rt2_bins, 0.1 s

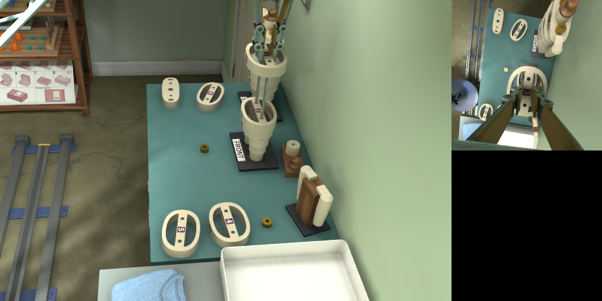R 1015 -138 352, -1 -1 -100, 80 -60 0, 21. Base. Camera 86 -809 1010, 57 48 -66, 68 -73 7

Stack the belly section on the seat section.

0 128 128 127 128 128 128 241 128 128 128
